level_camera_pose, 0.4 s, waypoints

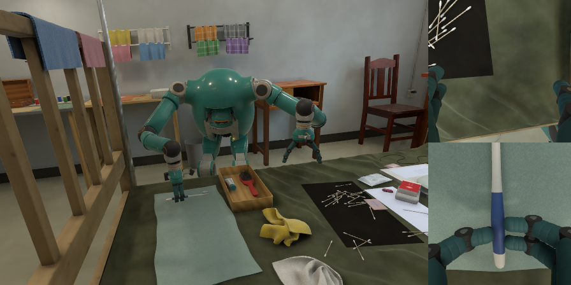R -193 561 916, 0 100 -1, 32 -1 -95, 9, tips 0 -15 129, 12 12 130, -12 12 130. L 363 442 991, 0 100 0, -99 0 12, 126, tips 0 75 145, 12 -74 147, -12 -74 147. Base. Camera 597, -2 32 95, 100 6 0
R452640479500600499532499405009t500500500i500500500m500500500 L591611498500600500401500512126t500500500i500500500m500500500 B500500500

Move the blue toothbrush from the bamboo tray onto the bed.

R451648479500600499530499405000t500502498i500498499m500497499 L591610498
